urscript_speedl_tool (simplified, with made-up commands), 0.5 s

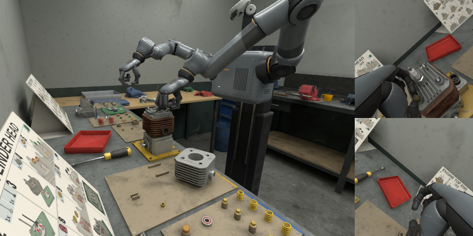R -237 142 986, 0 100 0, -83 0 -56, 9, tips 17 28 107, 26 64 109, 6 43 74, -13 40 67. L -28 200 745, 0 100 1, 89 0 45, 5, tips 17 -31 108, 25 -61 109, 6 -44 75, -13 -40 67. Base. Camera 379, 1 29 96, 100 -4 0

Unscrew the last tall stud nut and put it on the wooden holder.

right: speedl(in_tool([0.000, 0.000, 0.000, 0.00, 0.00, 0.00]), a=5)
right: rq_move(231)
right: set_thumb([0.000, 0.000, 0.000])
right: set_index([0.000, 0.000, 0.000])
right: set_middle([0.000, 0.000, 0.000])
right: set_ring([0.000, 0.000, 0.000])
left: speedl(in_tool([0.002, 0.000, 0.000, 0.00, 0.00, -0.02]), a=5)
left: rq_move(254)
left: set_thumb([0.000, 0.001, 0.000])
left: set_index([-0.001, 0.012, 0.000])
left: set_middle([0.000, 0.000, 0.000])
left: set_ring([0.000, 0.000, 0.000])
set_base([0.000, 0.000, 0.000])
